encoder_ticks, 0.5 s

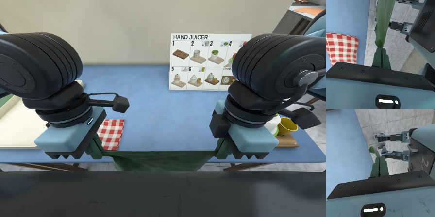R joints 144 41 -99 138 -53 81 1, 260 -143 212, -29 -1 -96, -96 0 29, 2. L joints 144 45 -99 139 127 -83 -1, 260 161 213, -29 0 -96, -96 -1 29, 2. Torso joints 399. Base. Head 0 54. Camera 190 0 494, 59 0 -81, 0 -100 0
3681,2516,922,3613,1441,2974,2059,2,3681,2562,924,3627,3488,1101,2041,2,399,0,0,2048,2049,2662

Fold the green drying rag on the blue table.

3560,2491,792,3536,1179,2901,2014,0,3555,2532,798,3549,3217,1176,1991,0,400,0,0,2048,2047,2662
